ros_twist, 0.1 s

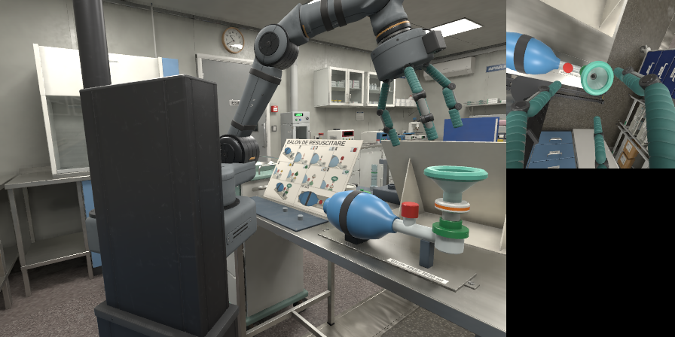R 185 -451 1173, 0 -32 -95, 48 -83 28, 116. Base. Camera -453 -357 1199, 90 41 -15, 41 -91 -4

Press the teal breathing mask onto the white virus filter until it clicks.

twist: {linear: {x: 0.003, y: 0.006, z: 0.005}, angular: {x: 0.00, y: 0.00, z: 0.00}}
gripper: {position: 0.116}
cmd_vel: {linear: {x: 0.000, y: 0.000}, angular: {z: 0.00}}
